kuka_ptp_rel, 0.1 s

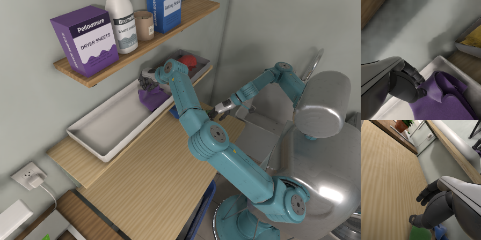R joints 96 54 -86 133 -120 57 -143, 444 -104 1013, 17 5 -98, 65 74 16, 35, tips 15 22 124, 21 72 126, 4 72 126. L joints 128 10 -107 51 84 -60 46, 717 98 1230, 27 0 -96, -96 0 -27, 2, tips 10 -40 123, 20 -56 125, 4 -59 126. Torso joints 285. Base. Camera 229 590 1787, 36 -56 -75, -82 -57 3

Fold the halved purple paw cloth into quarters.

L: PTP_REL {A1 -0.98, A2 -1.05, A3 0.30, A4 -2.59, A5 0.18, A6 0.46, A7 -1.48}
L: GRIP(0.0)
